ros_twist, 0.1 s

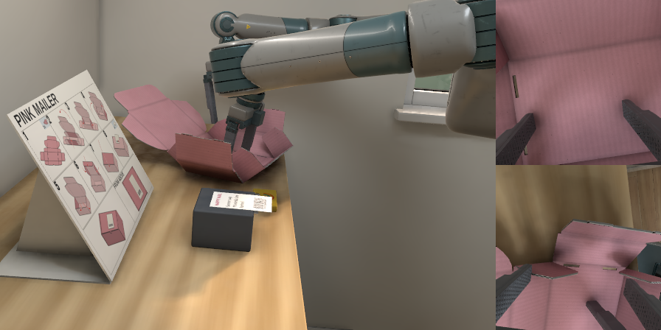R 706 -202 100, -21 -1 -98, -98 -6 21, 128. L 636 -56 16, 17 1 -98, 5 -100 0, 120. Base. Camera 37 1199 475, 38 -87 -31, -90 -43 8

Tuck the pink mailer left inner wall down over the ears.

right_twist: {linear: {x: -0.108, y: -0.004, z: 0.007}, angular: {x: 0.00, y: 0.00, z: 0.00}}
right_gripper: {position: 0.127}
left_twist: {linear: {x: 0.000, y: 0.000, z: 0.000}, angular: {x: 0.00, y: 0.00, z: 0.00}}
left_gripper: {position: 0.121}
cmd_vel: {linear: {x: 0.000, y: 0.000}, angular: {z: 0.00}}
